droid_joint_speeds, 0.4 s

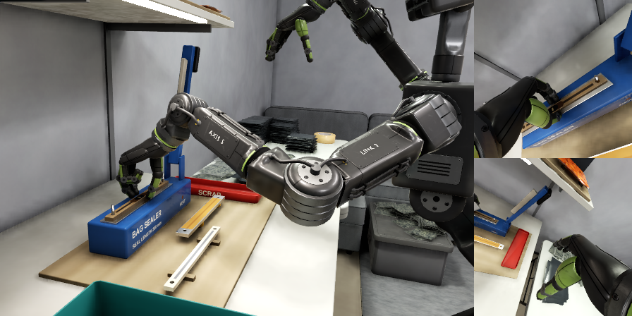R joints 138 5 -84 81 -82 98 -103, 423 69 405, 0 0 -100, 100 0 0, 96, tips 15 -12 123, 21 106 124, 4 106 125, -13 107 122, -28 104 102. L joints 52 60 -32 86 51 -75 26, 593 461 97, 5 2 -100, -97 -25 -5, 23, tips 15 -28 124, 24 -66 125, 6 -66 126, -10 -40 66, -21 -39 59. Torso joints 324. Base. Camera 39 1050 385, 46 -85 -25, -87 -48 4

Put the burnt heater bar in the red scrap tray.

[0.00, 0.00, 0.00, -0.01, 0.00, 0.00, 0.00, 0.00, 0.000, 0.000, 0.000, 0.000, 0.000, 0.000, 0.000, 0.000, 0.000, 0.000, 0.000, 0.000, 0.000, 0.000, 0.000, -0.02, 0.00, 0.00, -0.01, -0.01, 0.03, 0.00, 0.76, 0.000, 0.000, 0.000, 0.000, 0.000, 0.000, 0.000, 0.000, 0.000, 0.000, 0.000, 0.000, 0.000, 0.000, 0.000, 0.000, 0.000, 0.000, 0.000]
